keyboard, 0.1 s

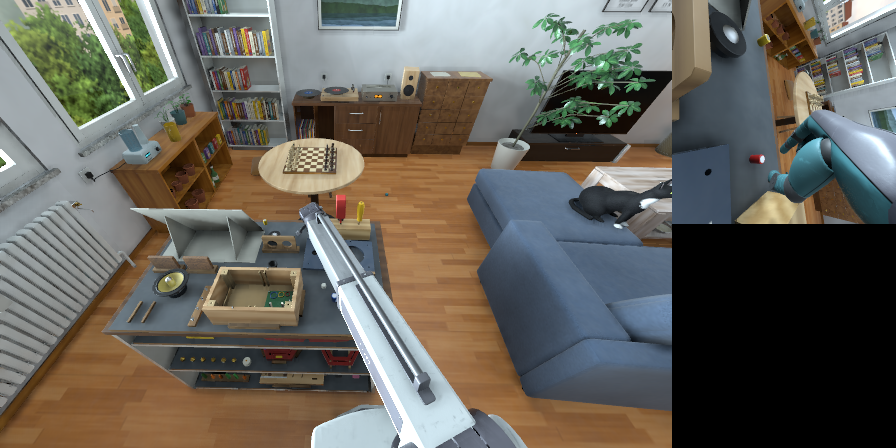R -96 799 841, 37 89 26, -59 1 81, 13, tips 15 25 122, 15 69 123, 6 36 87, -9 31 78, -19 32 71. Base. Camera 879, 0 69 73, 100 0 0

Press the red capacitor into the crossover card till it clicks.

> a1 f10 x1
